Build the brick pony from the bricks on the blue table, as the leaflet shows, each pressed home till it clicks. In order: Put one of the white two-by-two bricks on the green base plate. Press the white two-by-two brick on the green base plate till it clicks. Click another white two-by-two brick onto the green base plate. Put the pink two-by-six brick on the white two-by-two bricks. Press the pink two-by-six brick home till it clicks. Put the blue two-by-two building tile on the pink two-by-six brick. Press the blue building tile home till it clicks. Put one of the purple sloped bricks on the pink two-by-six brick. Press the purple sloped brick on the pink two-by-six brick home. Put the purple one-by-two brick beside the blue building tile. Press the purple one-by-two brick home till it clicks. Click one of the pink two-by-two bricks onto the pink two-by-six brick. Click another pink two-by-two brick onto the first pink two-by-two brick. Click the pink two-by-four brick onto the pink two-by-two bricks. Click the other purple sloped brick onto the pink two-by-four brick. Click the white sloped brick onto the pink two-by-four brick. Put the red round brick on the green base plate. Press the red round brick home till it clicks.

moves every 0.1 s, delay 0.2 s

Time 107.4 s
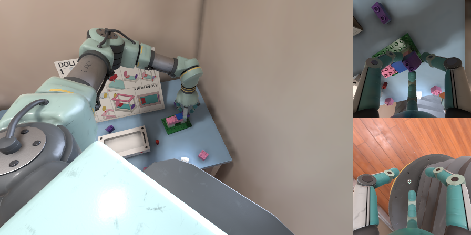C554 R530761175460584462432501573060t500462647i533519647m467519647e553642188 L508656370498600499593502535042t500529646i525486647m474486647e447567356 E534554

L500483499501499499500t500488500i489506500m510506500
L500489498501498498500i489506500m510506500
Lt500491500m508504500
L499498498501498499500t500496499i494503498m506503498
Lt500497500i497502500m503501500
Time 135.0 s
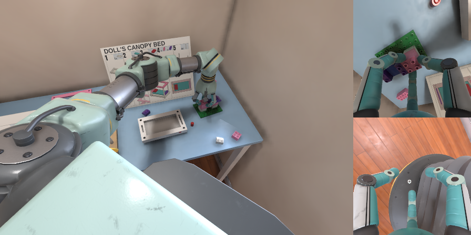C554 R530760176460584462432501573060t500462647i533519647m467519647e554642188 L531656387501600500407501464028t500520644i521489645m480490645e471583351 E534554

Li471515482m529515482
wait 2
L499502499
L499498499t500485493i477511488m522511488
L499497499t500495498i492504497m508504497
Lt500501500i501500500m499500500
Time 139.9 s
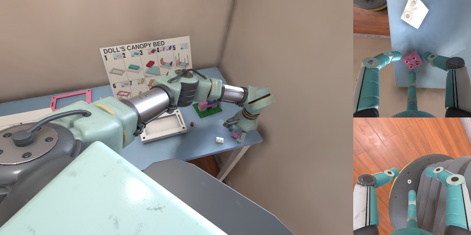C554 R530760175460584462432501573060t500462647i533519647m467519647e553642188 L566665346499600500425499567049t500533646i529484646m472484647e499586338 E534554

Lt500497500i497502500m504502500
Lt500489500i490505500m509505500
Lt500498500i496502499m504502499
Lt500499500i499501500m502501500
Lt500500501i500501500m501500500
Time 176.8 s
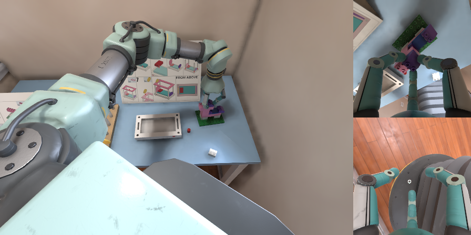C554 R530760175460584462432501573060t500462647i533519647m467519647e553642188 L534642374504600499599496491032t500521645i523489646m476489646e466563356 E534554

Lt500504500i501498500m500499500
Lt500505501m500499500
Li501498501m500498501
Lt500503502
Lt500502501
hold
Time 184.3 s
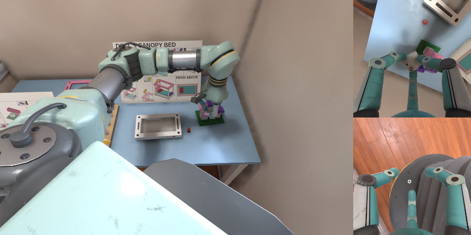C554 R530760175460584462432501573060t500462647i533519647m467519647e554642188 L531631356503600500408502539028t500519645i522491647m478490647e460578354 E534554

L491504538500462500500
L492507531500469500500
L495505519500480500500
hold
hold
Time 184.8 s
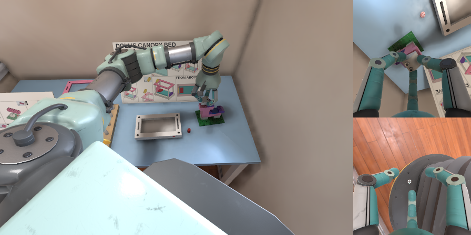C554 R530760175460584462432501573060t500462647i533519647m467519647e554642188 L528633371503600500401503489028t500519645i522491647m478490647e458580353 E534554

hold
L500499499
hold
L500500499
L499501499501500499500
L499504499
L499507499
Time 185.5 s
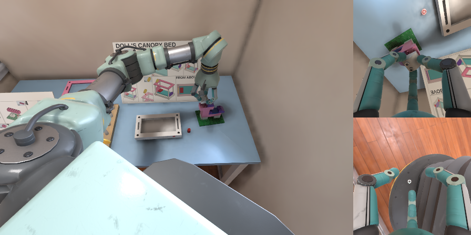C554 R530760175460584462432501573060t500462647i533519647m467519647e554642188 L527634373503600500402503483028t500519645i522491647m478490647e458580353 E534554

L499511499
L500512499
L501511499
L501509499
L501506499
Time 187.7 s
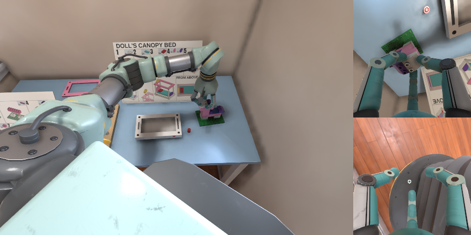C554 R530761176460584462432501573060t500462647i533519647m467519647e554642188 L528642373504600501402504483027t500518644i521492646m479491646e459586352 E534554

hold
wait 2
L500502499
L500499499t500498499i491501497m509502497
L500498499t500499500i497501499m503501499
Lt500501500i501500500m499500500
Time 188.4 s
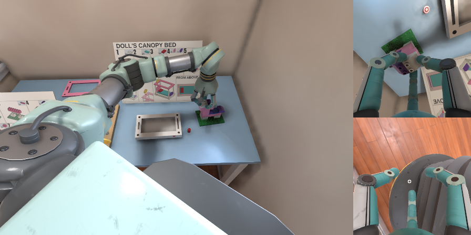C554 R531761176460584462432501573060t500462647i533519647m467519647e554642189 L528642374504600501401504483027t500519644i521492646m479492646e459586352 E534554

Lt500502500i502499500m498499500
Lt500504500i502498500m498498500
Lt500504500i503497500m497497500
Lt500504500i502498500
Lt500503501
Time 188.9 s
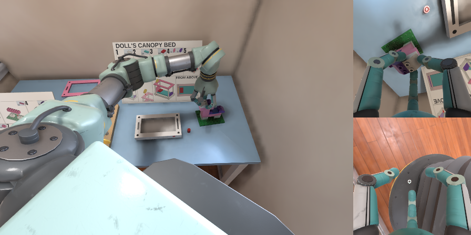C554 R530760175460584462432501573060t500462647i533519647m467519647e554642188 L528642373504600501401504484031t500521644i523491646m476491646e458585351 E534554

L499498499t500504501i501498500m499498500
Lt500504501i500497500m500497500
Lt500503501
Lt500502501
hold
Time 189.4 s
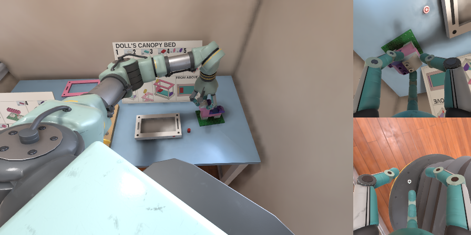C554 R530760175460584462432501573060t500462647i533519647m467519647e554642188 L528642373504600501401504484040t500527645i526488646m474487646e458585351 E534554

hold
L500486499500501500500t500496500i496501500m504502500
L498472499500504501500
L489457499500513503500t500496500m504502500
L476451497500524506500t500496500i497502500m504502500
L458460491499533509500t500499500i500501500m501500500
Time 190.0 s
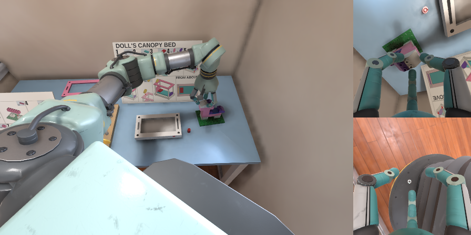C554 R530760175460584462432501573060t500462647i533519647m467519647e554642188 L528638373504600501401504486035t500525646i522487646m477487646e458584352 E534554

L447475481498538511500t500496499i495503498m506503498
L457495463496540511500t500500501i500500501m501500500
L477511449495541511500t500497499i496502499m505502498
L495533449494542511500t500500501i500500501m499499501
L504552459493541511500t500498499i498501499m502501499
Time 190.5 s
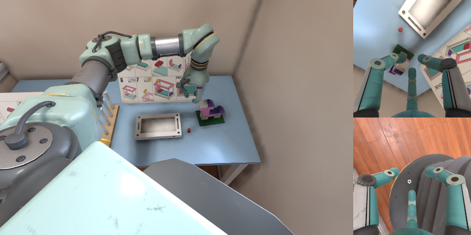C554 R530760175460584462432501573060t500462647i533519647m467519647e554642188 L513627367493600500405493529028t500522646i519489646m482489646e449571355 E534554

L505564474492539511500t500501501i502499501m498499502
L503565485492535509500i501500501
L501556493493529507500
L500544496495523505500
L500528498497515503500
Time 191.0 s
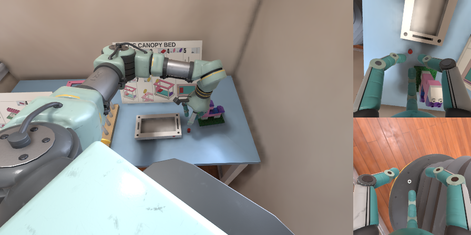C554 R530760175460584462432501573060t500462647i533519647m467519647e553642188 L513647354478598498434486574028t500522647i519489646m481489647e455577354 E534554

hold
hold
hold
hold
hold
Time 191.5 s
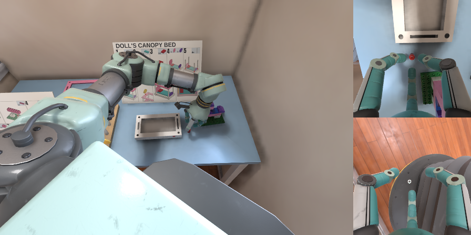C554 R530760175460584462432501573060t500462647i533519647m467519647e554642188 L513657353474597499448487584028t500522647i520489647m481489647e460582353 E534554

L499507498500509500500
L498515497500518501500
L498522497500520501500
L498523498500515500500
L499521499500509500500
L499517499t500495500i496502500m505503500
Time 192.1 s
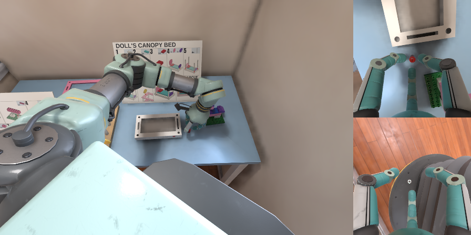C554 R530760175460584462432501573060t500462647i533519647m467519647e554642188 L512661353474596503462487591028t500522647i519489647m481489647e461583352 E534554

L499511499t500491500i492504500m508505500
Lt500495498i495503498m506504497
L500501499t500497499i497501499m503502499
Li499500500m501501500
Lt500496499i495502498m505503498
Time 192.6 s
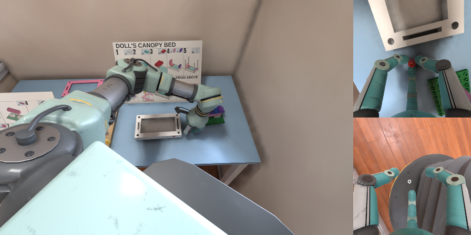C554 R530760175460584462432501573060t500462647i533519647m467519647e554642188 L512667353474596504467487593015t500515646i514492646m487493646e461586351 E534554

Lt500495499i494503498m506504498
hold
Lm505503498
hold
hold
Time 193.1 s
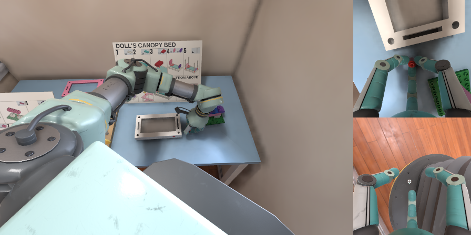C554 R530760175460584462432501573060t500462647i533519647m467519647e554642188 L512667353474596504467487593012t500514646i513492646m488493647e461586351 E534554

L500486499500499500500i496503498
L500473499501497499500
L500458500502488497500
L499450500503477496500
L499443502503467494500
L500438505502460494500
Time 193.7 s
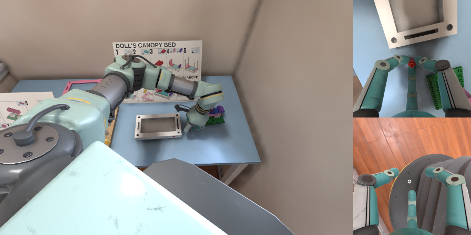C554 R530760175460584462432501573060t500462647i533519647m467519647e553642188 L512661353475597504463487592012t500514646i513493646m488493647e460583352 E534554

L501436511502456493500
L503437518501455494500
L506444530501454495500
L508453540500454496500
L511468551499454497500
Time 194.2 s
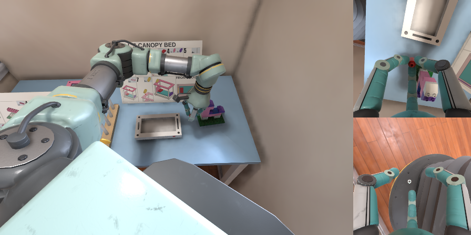C554 R530760175460584462432501573060t500462647i533519647m467519647e554642188 L513639356483599497423489562012t500514646i513493646m488493647e453574355 E534554

L512483557498454497500
L513501559497454498500
L512518556497454498500
L510535547496454499500
L507548536495454500500
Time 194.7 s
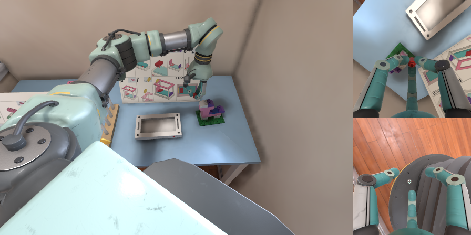C554 R530760175460584462432501573060t500462647i533519647m467519647e554642188 L518627374493599487400493506012t500514646i513493646m488493647e457570356 E534554

L504557524494455501500
L501559514494457502500
L500553507495464502500
L499543502496471502500
L499527500497481502500
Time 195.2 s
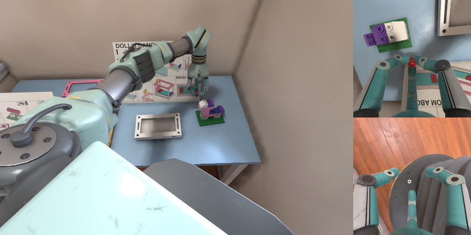C554 R530760175460584462432501573060t500462647i533519647m467519647e553642188 L521644389503597478415491448012t500514646i513493646m488493647e469579352 E534554

L499514499
hold
L500501498501499500500
L500499498
hold
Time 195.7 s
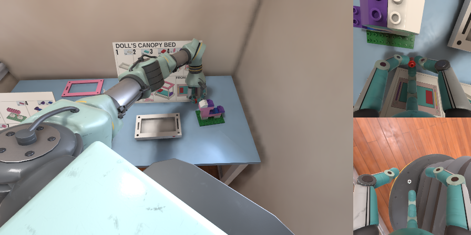C554 R530760175460584462432501573060t500462647i533519647m467519647e553642188 L521655390507596475432486428012t500514646i513493646m488493647e474585349 E534554

hold
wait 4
L499498498
hold
Lt500496497i496502498
hold
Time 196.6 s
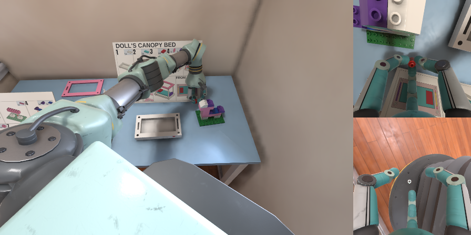C554 R530760175460584462432501573060t500462647i533519647m467519647e554642188 L521656390507597476432487428012t500514646i513493646m488493647e474585349 E534554

hold
hold
L501501494
L502503490
L504506487
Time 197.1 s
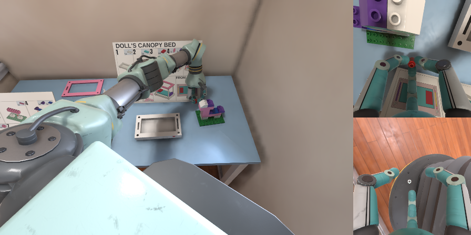C554 R530760175460584462432501573060t500462647i533519647m467519647e554642188 L521655389507597476432487428012t500514645i513492646m488493647e473585349 E534554

L504507486
L506509485
L506512484
L505512487
L503511491
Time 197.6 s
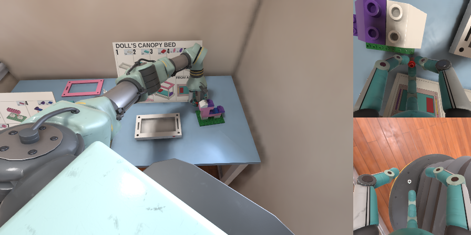C554 R530760175460584462432501573060t500462647i533519647m467519647e554642188 L522658386507597476432487428012t500514645i513492646m488493647e471588349 E534554

L501509495
L500507498
hold
hold
hold
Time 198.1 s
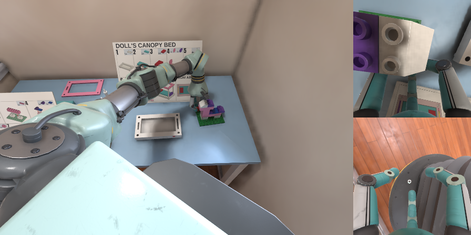C554 R530760175460584462432501573060t500462647i533519647m467519647e554642188 L524663383507597476432487428012t500514645i513492646m488493647e471591347 E534554

hold
L500500499
L499502500
L499503500
L499503500
L500503499t500497499m506502497
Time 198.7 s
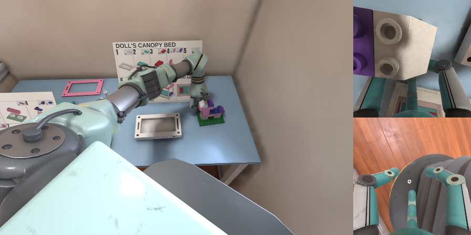C554 R530760175460584462432501573060t500462647i533519647m467519647e554642188 L524664383507597476432487428012t500514645i513492646m488493647e472592347 E534554

L500503499
L500503498
L499503498
hold
hold
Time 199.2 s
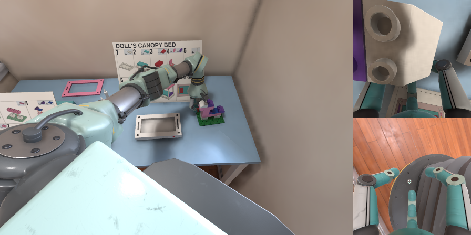C554 R530760175460584462432501573060t500462647i533519647m467519647e554642188 L524665383508597476432487428012t500514645i513493646m489493646e473592347 E534554

hold
L499499499
L499497499i497502499m503502499
Lt500499500i499501500m501501500
Lt500501500i501500500m499500500
Lt500502500i502499500m498499500
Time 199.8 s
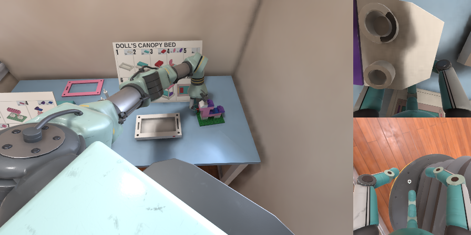C554 R530760175460584462432501573060t500462647i533519647m467519647e554642188 L524666383508597476432487428012t500514646i513493646m489493646e474592347 E534554

Lt500502500
hold
Lt500501500m498498500
L500498498t500502500i501499500m498498500
Lm498499500
hold
Lm499500500
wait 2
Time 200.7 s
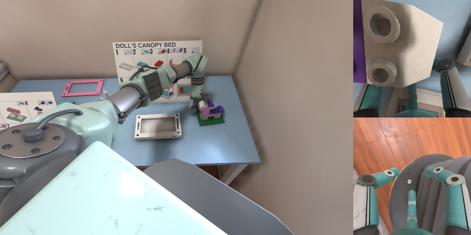C554 R530760175460584462432501573060t500462647i533519647m467519647e554642188 L524665383507597476432487428021t500518646i516491646m484491646e473592347 E534554

L499492499
L499486499
L499479499
L499477499
L499481499
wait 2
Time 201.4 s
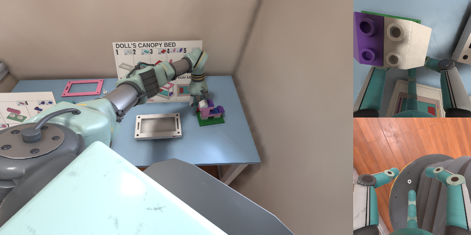C554 R530760175460584462432501573060t500462647i533519647m467519647e554642188 L524660383507597476432487428021t500518646i516491646m484491646e471590348 E534554

Lt500497500i497502500m503502500
L500498498i496502500m504502500
Lt500496501i496502500m504502500
Lt500496501i496502500m504503500
Lt500496500i496502500m504503500
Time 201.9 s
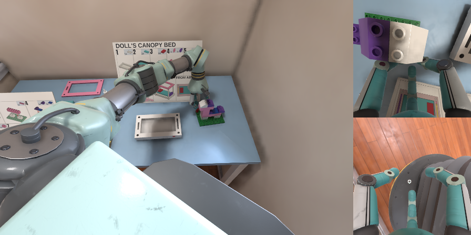C554 R530760175460584462432501573060t500462647i533519647m467519647e553642188 L524658383507597476432487428015t500516646i514493647m487492647e470589348 E534554

Lt500495500i496502500m504503500
Lt500495500i496502500m505502500
Lt500495500i496502500m505502500
Lt500495500i495502500m505503500
Lt500499499i499501499m502501499
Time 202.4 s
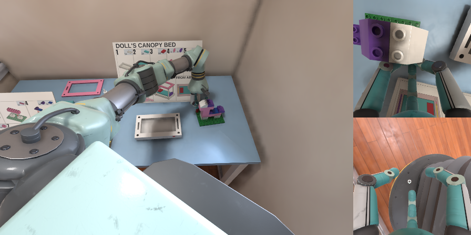C554 R530760175460584462432501573060t500462647i533519647m467519647e554642188 L524658383507597476432487428002t500509647i508495647m492495647e470589349 E534554

Lt500495498i494503497m506504497
Lt500494497i494504496m507504496
L500499498
Lt500495498i494503497
L500500498
hold
L500501498
L500503499
L500506498
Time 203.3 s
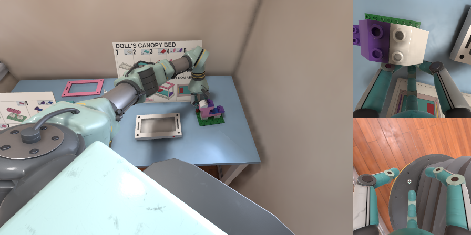C554 R530760175460584462432501573060t500462647i533519647m467519647e554642188 L524659383507597476432487428000t500507647i507496647m494496647e470589348 E534554

L500507499
L500507498
L500506499m505503497
L499507499t500496497
Li494503497
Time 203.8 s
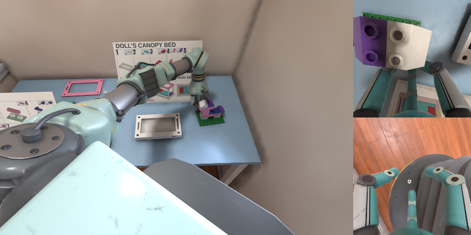C554 R530760175460584462432501573060t500462647i533519647m467519647e554642188 L524660383508597475432487428000t500507647i507496647m495497647e471590348 E534554

L499506499m504501498
Li494503497
Lt500495498m503500499
Lt500496498
Li495502498m503499500
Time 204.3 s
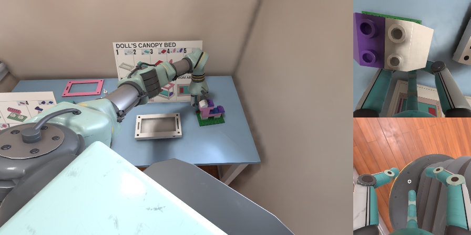C554 R530761176460584462432501573060t500462647i533519647m467519647e554642188 L524661383508597476432487428000t500509647i508497647m496498645e472590348 E534554

L499504498
L499500498i495502497m502499500
L499496499t500497498m502498500
L497487503t500500498i498501498m499497500
L495476509t500505499i503498499m495494501
L493460513t500508500i506496500m492493501
L493448513502500500500
L495438508507500502500t500512501i511493501m488493501e481474512
L497433502513500504500t500517500i516490500m484491500e476475512
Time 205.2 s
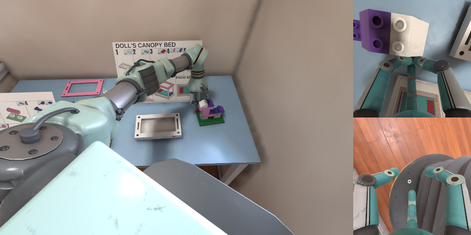C554 R530760175460584462432501573060t500462647i533519647m467519647e553642188 L523656385507597475432487428007t500513646i510496646m491493646e470587349 E534554

L500435496516500505500t500516500i515491500m485492500
L501440493516500505500m490495500
L501452493513500504500m495499500
L501463494510500503500t500501500
L501476496507500502500
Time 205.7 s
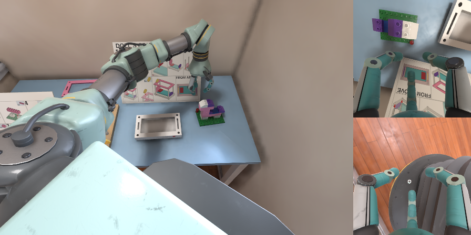C554 R530760175460584462432501573060t500462647i533519647m467519647e554642187 L522633387503599490432495427048t500533646i527485646m473482647e461577354 E534554

Lt500499500
Lm500501500
hold
hold
hold
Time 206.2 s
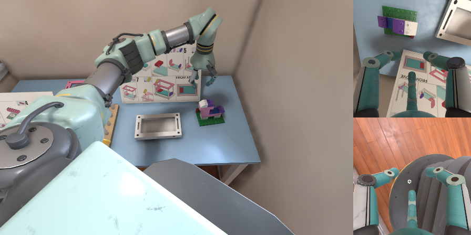C554 R530760175460584462432501573060t500462647i533519647m467519647e554642187 L522623386501600500432500427051t500533646i529484646m471483647e459573355 E534554

hold
hold
hold
hold
hold
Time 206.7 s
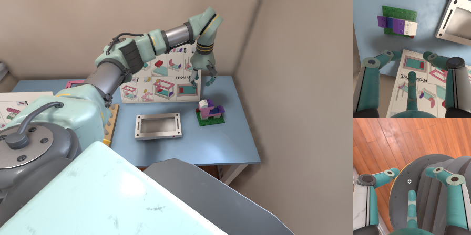C554 R530760175460584462432501573060t500462647i533519647m467519647e554642187 L522623386501600500432500426050t500533646i529484646m471483647e459573355 E534554

hold
hold
hold
hold
hold
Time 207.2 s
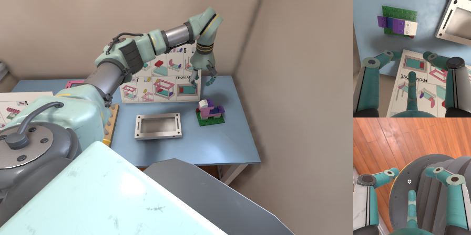C554 R530760175460584462432501573060t500462647i533519647m467519647e554642187 L522623386501600500432500426050t500533646i529484646m471483647e459573355 E534554

done
